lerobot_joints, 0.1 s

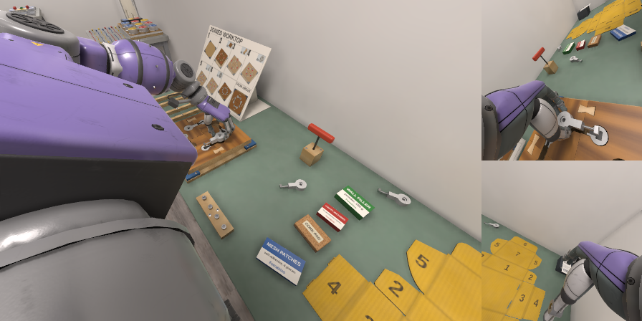R joints 89 123 -32 126 109 -79 24, 277 -417 400, 0 0 -100, 99 -17 0, 96, tips 15 -12 123, 21 106 124, 4 106 125, -13 107 122. L joints 73 96 -81 84 141 -50 -85, 356 509 69, 1 0 -100, -70 72 -1, 28, tips 14 -24 125, 24 -67 125, 6 -67 125, -10 -43 55. Torso joints 470. Base. Head 53 49. Camera 114 62 506, 39 52 -76, 80 -60 0
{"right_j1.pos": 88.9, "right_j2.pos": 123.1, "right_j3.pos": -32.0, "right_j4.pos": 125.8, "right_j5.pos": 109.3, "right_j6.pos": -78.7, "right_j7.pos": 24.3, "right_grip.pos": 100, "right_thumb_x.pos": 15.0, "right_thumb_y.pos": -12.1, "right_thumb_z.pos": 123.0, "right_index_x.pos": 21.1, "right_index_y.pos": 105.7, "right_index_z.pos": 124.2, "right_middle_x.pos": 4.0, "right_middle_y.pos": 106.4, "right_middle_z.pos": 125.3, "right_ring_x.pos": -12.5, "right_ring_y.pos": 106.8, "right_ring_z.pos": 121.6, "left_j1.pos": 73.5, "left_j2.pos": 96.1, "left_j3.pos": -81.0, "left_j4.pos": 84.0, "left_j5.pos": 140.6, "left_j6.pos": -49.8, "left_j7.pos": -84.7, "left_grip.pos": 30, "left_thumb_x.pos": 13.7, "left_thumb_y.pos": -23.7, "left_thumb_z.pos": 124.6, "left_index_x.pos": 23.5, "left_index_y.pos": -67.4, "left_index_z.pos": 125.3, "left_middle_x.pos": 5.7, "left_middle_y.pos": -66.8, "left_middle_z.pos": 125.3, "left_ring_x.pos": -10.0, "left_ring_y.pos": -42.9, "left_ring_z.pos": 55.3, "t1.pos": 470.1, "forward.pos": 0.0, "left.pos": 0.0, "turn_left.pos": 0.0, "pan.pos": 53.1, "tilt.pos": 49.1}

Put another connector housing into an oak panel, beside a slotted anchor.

{"right_j1.pos": 88.9, "right_j2.pos": 123.1, "right_j3.pos": -31.9, "right_j4.pos": 125.8, "right_j5.pos": 109.3, "right_j6.pos": -78.7, "right_j7.pos": 24.3, "right_grip.pos": 100, "right_thumb_x.pos": 14.9, "right_thumb_y.pos": -12.0, "right_thumb_z.pos": 123.1, "right_index_x.pos": 21.1, "right_index_y.pos": 105.6, "right_index_z.pos": 124.3, "right_middle_x.pos": 3.9, "right_middle_y.pos": 106.3, "right_middle_z.pos": 125.3, "right_ring_x.pos": -12.6, "right_ring_y.pos": 106.7, "right_ring_z.pos": 121.6, "left_j1.pos": 73.4, "left_j2.pos": 95.9, "left_j3.pos": -80.8, "left_j4.pos": 83.7, "left_j5.pos": 140.2, "left_j6.pos": -50.2, "left_j7.pos": -84.3, "left_grip.pos": 14, "left_thumb_x.pos": 14.3, "left_thumb_y.pos": -36.1, "left_thumb_z.pos": 122.3, "left_index_x.pos": 22.8, "left_index_y.pos": -62.0, "left_index_z.pos": 124.1, "left_middle_x.pos": 5.6, "left_middle_y.pos": -60.1, "left_middle_z.pos": 123.2, "left_ring_x.pos": -9.9, "left_ring_y.pos": -42.0, "left_ring_z.pos": 56.0, "t1.pos": 470.1, "forward.pos": -0.2, "left.pos": 0.2, "turn_left.pos": 0.0, "pan.pos": 53.0, "tilt.pos": 49.1}
